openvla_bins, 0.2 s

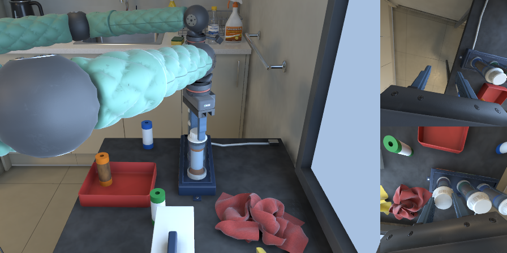R 21 14 909, 0 87 49, -38 -45 81, 40. L 20 -187 1197, 0 88 48, 0 48 -88, 60. Camera 1416, 0 -88 -48

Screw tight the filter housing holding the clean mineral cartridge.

128 128 129 127 203 169 2 128 128 128 128 128 128 138
